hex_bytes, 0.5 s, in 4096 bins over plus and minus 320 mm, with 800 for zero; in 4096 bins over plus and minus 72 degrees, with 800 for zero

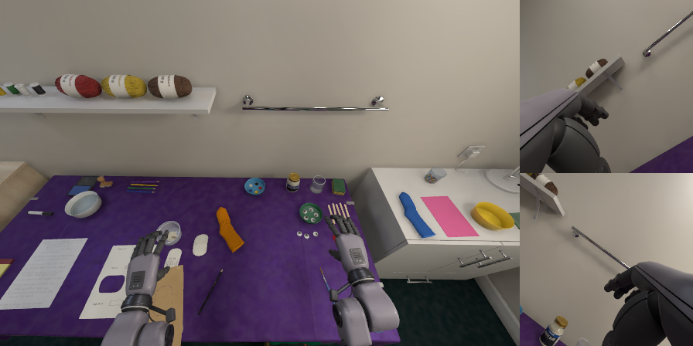R 237 616 245, -7 71 70, -7 -70 71, 96, tips 15 -12 123, 26 105 124, 5 106 125, -16 107 122, -40 102 103. L -300 615 191, -7 71 70, 8 71 -70, 96, tips 15 12 123, 26 -105 124, 5 -106 125, -16 -106 122, -40 -102 103. Base. Head -6 50. Camera 917, 0 77 64, 100 0 0

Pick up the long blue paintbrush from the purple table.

80080080080080080000080080080080080080080080080080080080080080080080080080080080080000080080080080080080080080080080080080080080080084296F802800800
